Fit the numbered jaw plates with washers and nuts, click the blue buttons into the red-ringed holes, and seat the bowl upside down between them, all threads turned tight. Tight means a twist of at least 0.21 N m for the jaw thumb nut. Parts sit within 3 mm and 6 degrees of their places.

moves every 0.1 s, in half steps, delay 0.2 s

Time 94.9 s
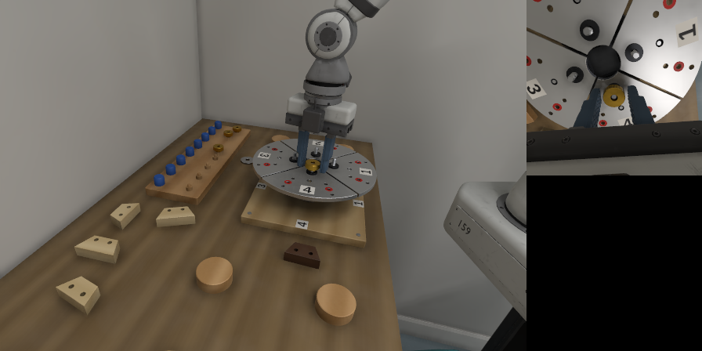C531 R526571377500600500592500461035e581441357

R500500500500382500500
R500500500500382500500
R500500500500384500500
R500500500500384500500
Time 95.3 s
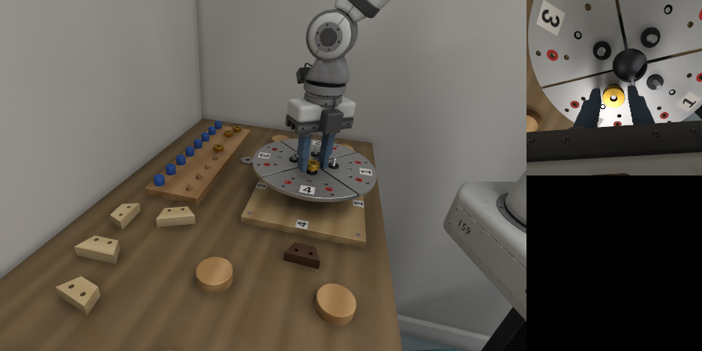C531 R526571378500600500588500548035e581441357

R500500500500382500500
R500498500500382500500
R500498500500382500500
R500500500500382500500
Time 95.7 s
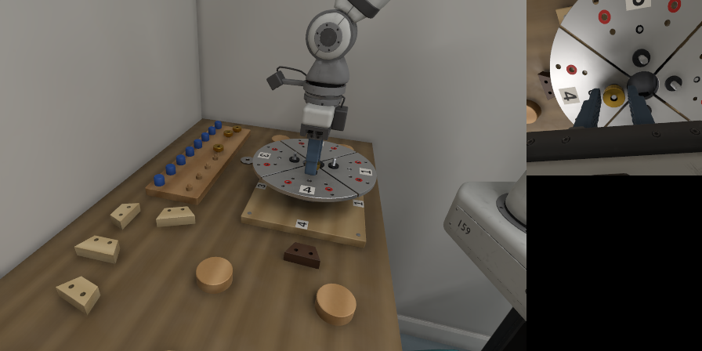C531 R526572378500600500519500598035e581441357

R500500500500382500500
R500500500500384500500
R500500500499384502500
R502500501497382501500
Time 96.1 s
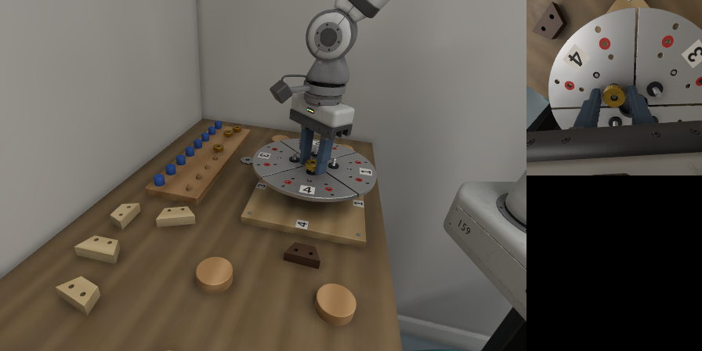C531 R526571378500600500435500576035e581441357

R502500501500382500500
R500500500500382500500
R499500497500382500500
R500500500500382500500
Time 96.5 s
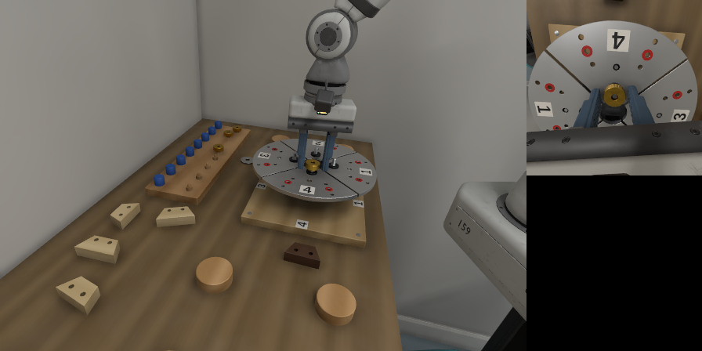C531 R526571378500600500400500498035e581441358

R502498501499390502500
R500498500499432502500
R500500500
hold
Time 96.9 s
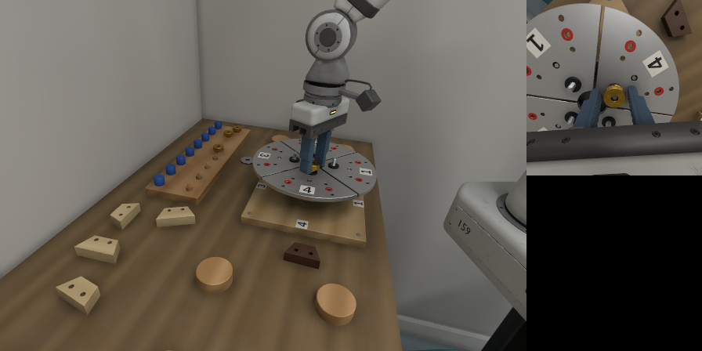C531 R526571378500600500437500422035e581441357

R500500500500500500500
hold
R500500500500502500465
R500500500500508500500
R500500500500520500500
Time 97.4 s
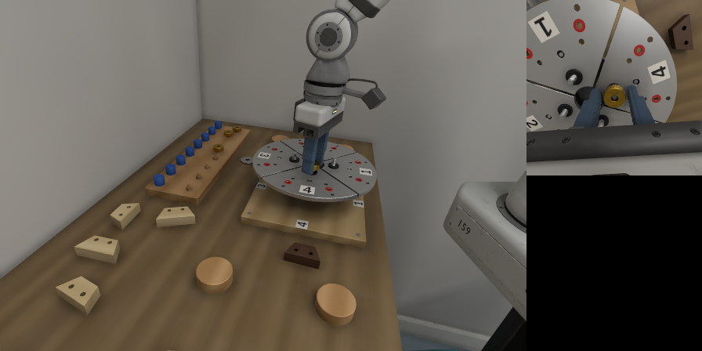C531 R526571378500600500445500416035e581441357

R500500500500558500500
R500500500501596498500
R502500501501614498500
R502500501500616500500
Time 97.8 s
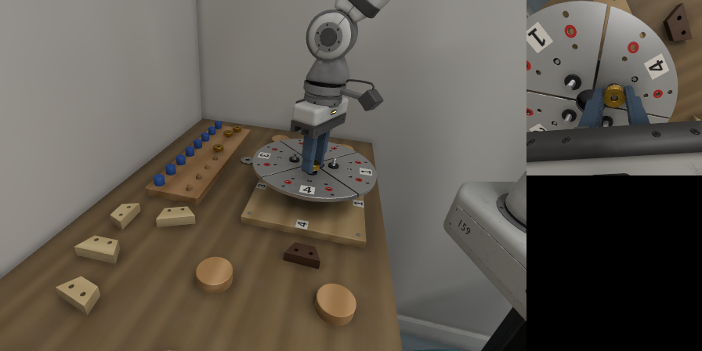C531 R526572377500600500429500430027e581441357

R502500501500618500500
R502500501501618498500
R502500501501618498500
R502500501501616498500
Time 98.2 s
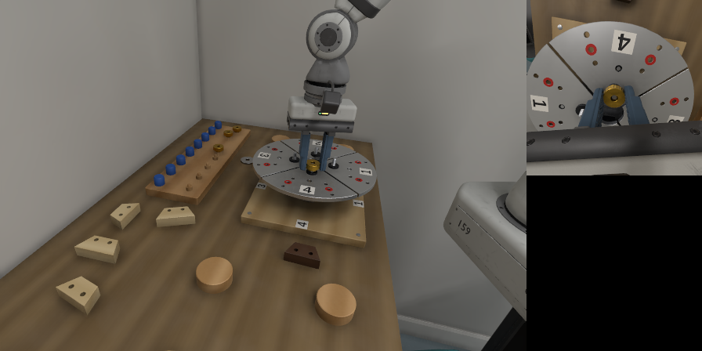C531 R526572377500600500400500510027e581441357

R502500501501616498500
R502500501501618498500
R502500501498618499500
R502500501498618499500
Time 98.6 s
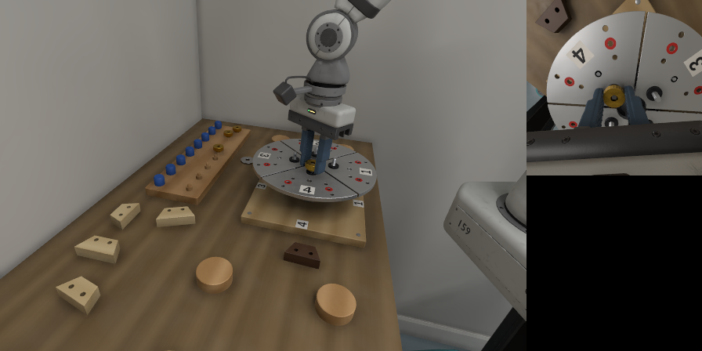C531 R526572377500600500454500589027e581441357

R502500501501618498500
R502500501501618498500
R503500499500618500500
R503500499500618500500
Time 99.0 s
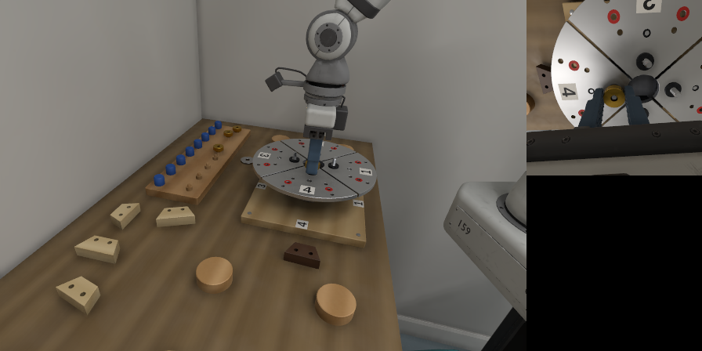C531 R526572378500600500530500595027e581441357

R503500499498616499500
R503500499500616500500
R503500499500618500500
R501500498498618499500
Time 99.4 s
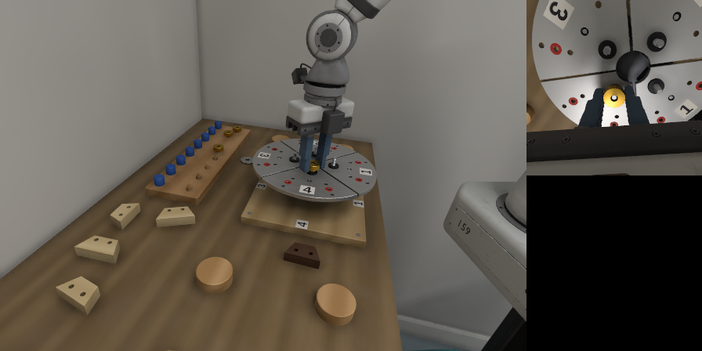C531 R526572378500600500593500537027e581441357

R501500498498618499500
R500500500501618498500
R500500500501616498500
R500500500500616500500
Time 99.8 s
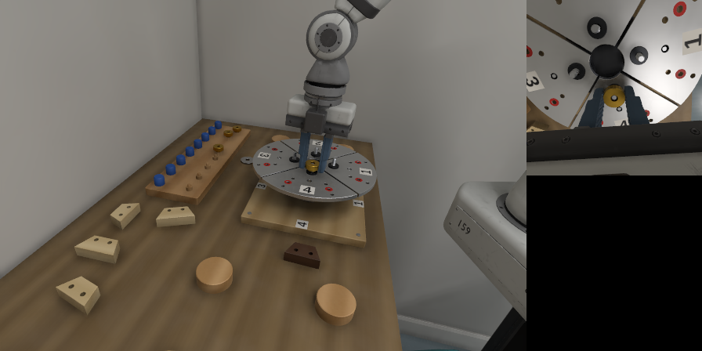C531 R526572378499600500587500451027e581441358

R500500500500618500500
R500500500500610500500
R500500500500568500500
R500500500500524500500
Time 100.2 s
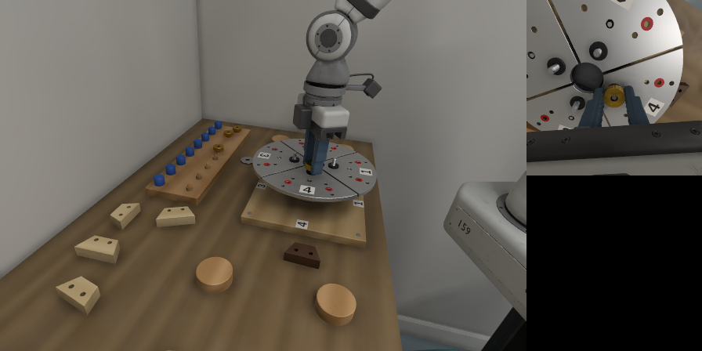C531 R526572378500600500518500402026e581441357

hold
hold
R500500500500494500510
R500500500500480500508
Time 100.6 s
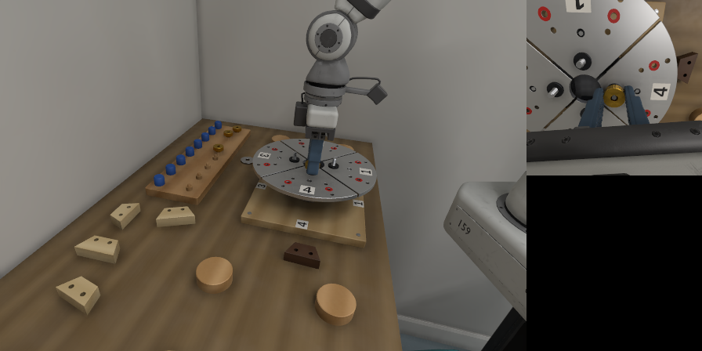C531 R526572377500600500487500401026e581441357

R500500500500442500500
R500498500500404500500
R500498500500386500500
R500500500498382499500
